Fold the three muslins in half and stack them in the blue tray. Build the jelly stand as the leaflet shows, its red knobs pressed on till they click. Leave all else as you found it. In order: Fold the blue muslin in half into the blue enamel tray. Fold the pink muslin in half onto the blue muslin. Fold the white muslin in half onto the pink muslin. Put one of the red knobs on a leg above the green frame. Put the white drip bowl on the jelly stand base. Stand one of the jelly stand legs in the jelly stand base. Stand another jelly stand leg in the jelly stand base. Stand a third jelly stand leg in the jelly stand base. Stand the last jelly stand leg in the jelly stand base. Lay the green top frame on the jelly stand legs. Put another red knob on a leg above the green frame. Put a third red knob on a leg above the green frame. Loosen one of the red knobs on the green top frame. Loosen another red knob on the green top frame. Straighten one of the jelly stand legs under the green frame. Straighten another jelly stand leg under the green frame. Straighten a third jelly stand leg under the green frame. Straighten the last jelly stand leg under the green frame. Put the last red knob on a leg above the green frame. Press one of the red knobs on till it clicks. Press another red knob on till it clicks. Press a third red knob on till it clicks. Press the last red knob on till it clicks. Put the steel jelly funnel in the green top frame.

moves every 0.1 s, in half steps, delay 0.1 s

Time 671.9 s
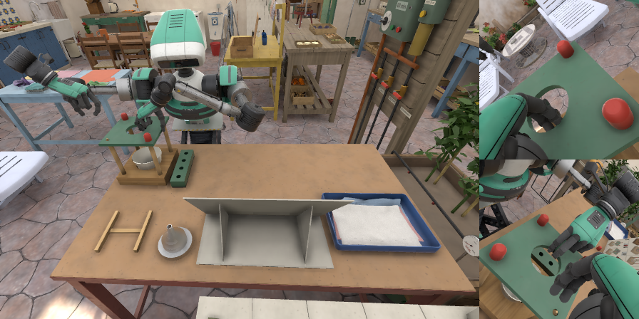C539 R360592440500600500599500516033t515523625i524571626m506571626r490540566l479539559e314594494 L410618449498600502600502495057t516489624i523417626m506417625r490457556l478458551e509611453

L500502500
L500504500
L501504502
L501502502
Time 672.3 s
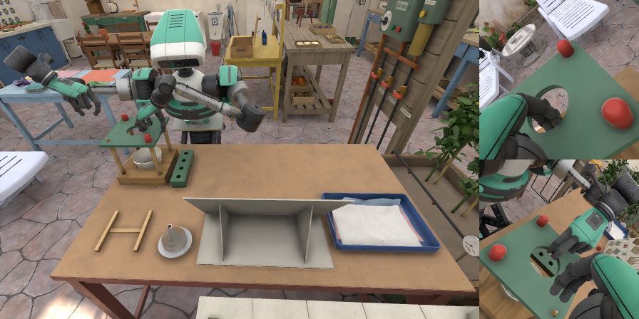C539 R360592440500600500599500516033t515523625i524571626m506571626r490540566l479539559e314594494 L410619449498600502600502495057t516489624i523417626m506417625r490457556l478458551e509611453

L501502502
hold
L500500500
hold
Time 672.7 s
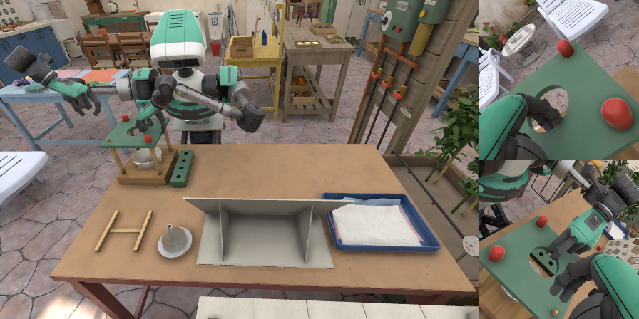C539 R360592440500600500599500516033t515523625i524571626m506571626r490540566l479539559e314594494 L410620449498600502600502495057t515489624i523417626m506417625r490457556l478458551e509612453

Lt502456488
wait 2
L501500502500500500500t501477497i499511499m500512498
Lt501500500i500500501m500501500
Lt500501500i500499500m500499500
Lt500501500i500499500m500499500
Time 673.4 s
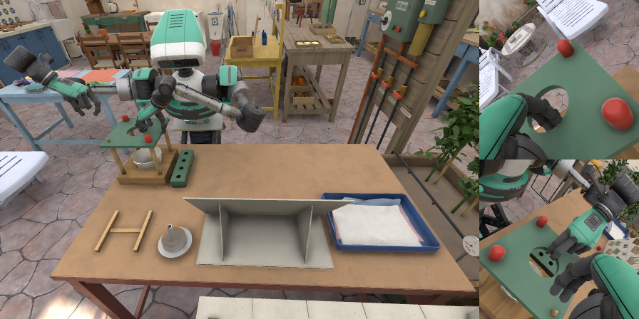C539 R360592440500600500599500516033t515523625i524571626m506571626r490540566l479539559e314594494 L410620450499600502600501495061t515492624i523415626m506415625r490457556l478458551e509611453

Lt500501500i500498500m500498500
L500500500t501502500i500498500m500498500
Lt501509499i500492499m500492500r500502503l500501503
Lt500509499i500491499m500491500r500503504
Lt499505500i500494500m500494500r500502507l501502506
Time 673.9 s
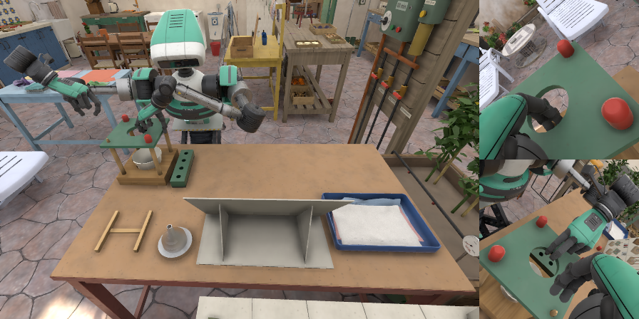C539 R360592440500600500599500516033t515523625i524571626m506571626r490540566l479539559e314594494 L410620450498600502600502495069t516495624i523411626m506412625r490457557l478459551e509612453

Li500499500m501500500l500501503
Lt500498500i500502500r500500504
Lt500498500l500500502
Lr500500502
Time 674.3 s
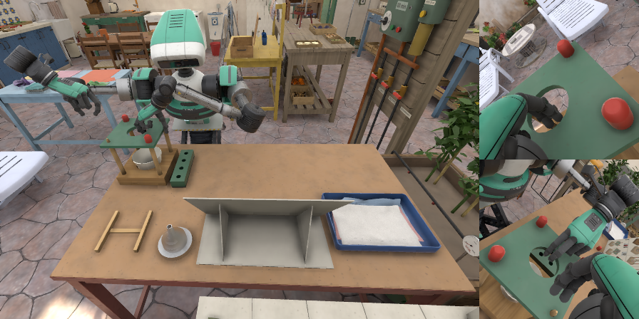C539 R360592440500600500599500516033t515523625i524571626m506571626r490540566l479539559e314594494 L410620450498600502600502495077t515499624i523407625m507407625r490460564l478460556e509612453

hold
Ll501500502
Lr500500501
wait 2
Rt504502500i500504500
Rt528516497i501518500m501512503r500499505l500499501
Rt547535485i503545491m500542501r498509535l499500516
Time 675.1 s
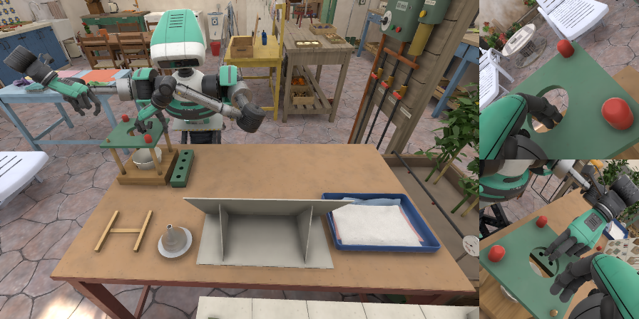C539 R360592440500600500599500516033t518524625i524573626m506571626r490540566l479539560e314594494 L410620450498600502600502495076t515499624i523407625m507407625r490460566l479461559e509612453

Rt546553468i503560477m499560492r494551554l492520540
Rt519559457i501547476m498560478r493595530l482563537
Rt493549462m498536481r495588499l480577510
Rt485528479i500509491
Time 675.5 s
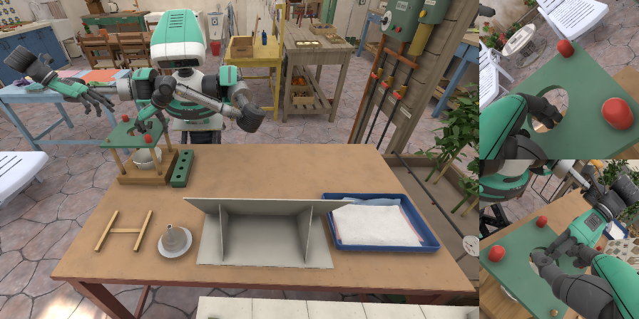C539 R360592440500600500599500516033t567592582i526638603m505644611r483625614l462595603e314594494 L410620450498600502600502495076t515499624i523407625m507407625r490460566l479461559e509612453

Rt493509493i499500500m500502498l497520489
Rt498494505i494478517m499479512r500495504
Rt495479512i490444528m499433514r502455516l503479511
Rt484466512i493420520m501406481r505414496l511443507
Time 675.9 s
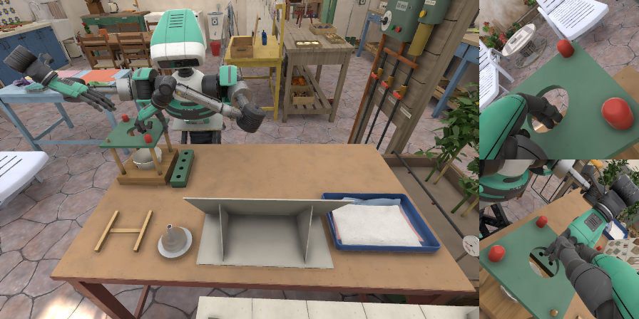C539 R360592440500600500599500516007t556595582i520616619m503618623r483623614l460610596e314594494 L410620450498600502600502495076t515499624i523407625m507407625r490460566l479461559e509612453

Rt472457503i498433506m503426454r507416459l517428477
Rt471462494i501463497m502467455r505453447l513449458
Rt482476494i501486497l509482464
Rt492490497m500499494
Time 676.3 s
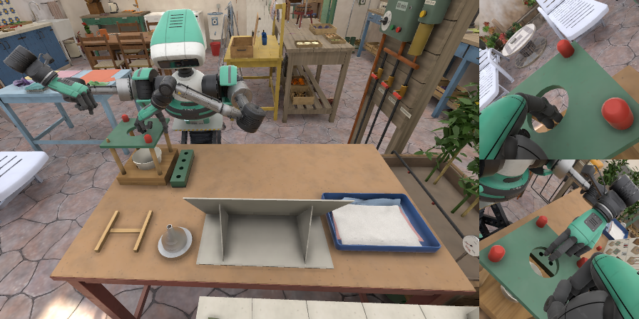C539 R360592440500600500599500516000t526548583i517551626m506544577r490540569l477538564e314594494 L410620450498600502600502495076t515499624i523407625m507407625r490460566l479461559e509612453

Rt497497498i500498500m500500498r500500497l501500495
Ri500498499 L500496500
Rt498498499 L500488500
Rt498499499i500499500 L501476502e497480499
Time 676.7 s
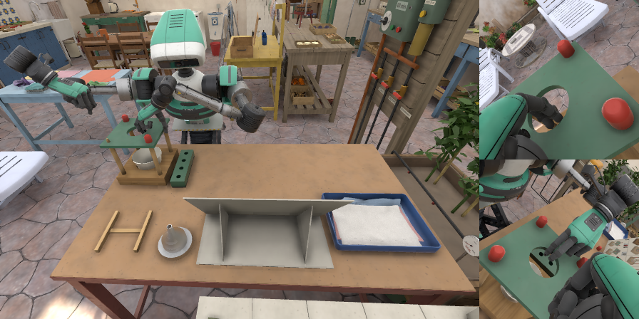C539 R360592440500600500599500516000t523545581i517548624m506544575r490540566l478538560e314594494 L410619449498600502600502495076t515499624i523407625m507407625r490460566l479461559e509611453

L501466502
L500460500
L500456500
L498462501
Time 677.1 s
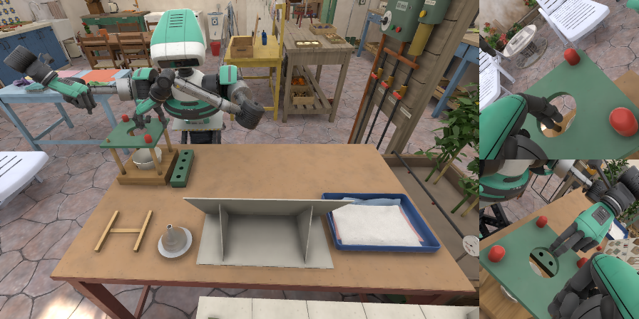C539 R360592440500600500599500516000t521544580i517548625m506544575r490540566l478538559e314593494 L410612450498600502600502495076t515499624i523407625m507407625r490460566l479461559e507606453

L500478500
hold
hold
hold
R503502514501500497500 L507488497t500493500i500506500m500506500
